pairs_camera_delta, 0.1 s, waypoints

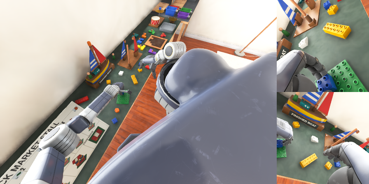R 57 -126 625, 0 50 87, -73 -59 34, 96, tips 15 -12 123, 21 106 124, 4 106 125, -13 107 122, -28 104 102. L -133 -1 807, 1 47 88, -7 88 -47, 25, tips 15 -27 124, 21 -67 125, 5 -67 124, -10 -43 56, -22 -41 51. Base. Camera 725, 0 -50 -87

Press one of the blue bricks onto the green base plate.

R: position x=+0 y=-1 z=+2 | L: position x=+0 y=+8 z=+10 rotation rx=-0.4 ry=+0.1 rz=+0.5 grip=-14 thumb thumb_x=+5 thumb_y=-40 thumb_z=-18 index index_x=-1 index_y=+21 index_z=-8 middle middle_x=+1 middle_y=+17 middle_z=-8 ring ring_x=+0 ring_y=+1 ring_z=+0 little little_x=+1 little_y=+2 little_z=+2 | base forward=+0 left=+1 turn_left=+0.0
